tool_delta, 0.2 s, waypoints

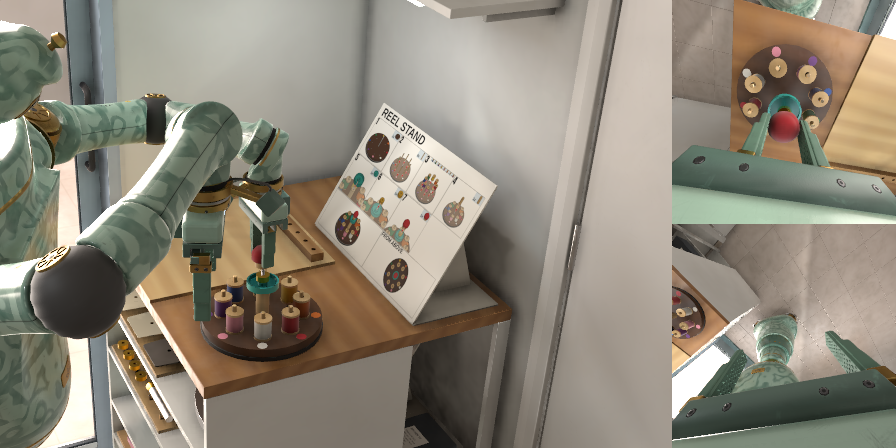R -131 720 1154, 0 100 0, 5 0 -100, 110. L -82 934 1610, 1 100 0, -44 1 90, 39. Base. Camera 1086, 2 47 88, 100 -5 0

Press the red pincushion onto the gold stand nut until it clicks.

R500500500500500500500 L500500501500500499462 B500500500
